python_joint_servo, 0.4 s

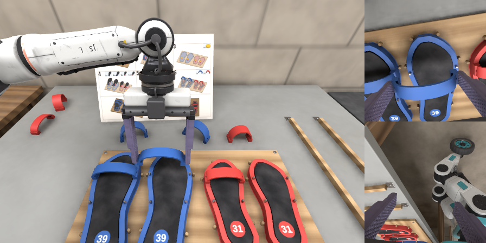R joints 70 114 -78 82 -47 101 -113, 210 -549 102, 7 61 -79, -99 11 0, 103. L joints 97 38 -88 101 -69 98 81, 389 140 95, -26 -6 -96, 26 -97 -1, 115. Torso joints 283. Base. Camera 151 22 439, 72 20 -66, 26 -96 0
right.servo_j([1.224, 1.995, -1.355, 1.433, -0.818, 1.770, -1.976])
right.gripper.move(0.103)
left.servo_j([1.688, 0.657, -1.540, 1.766, -1.198, 1.710, 1.409])
left.gripper.move(0.115)
torso.move(0.283)
base.move(0.000, 0.000, 0.000)

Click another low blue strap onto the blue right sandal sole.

right.servo_j([1.224, 1.995, -1.356, 1.432, -0.817, 1.770, -1.977])
left.servo_j([1.659, 0.618, -1.551, 1.780, -1.221, 1.660, 1.457])
left.gripper.move(0.105)
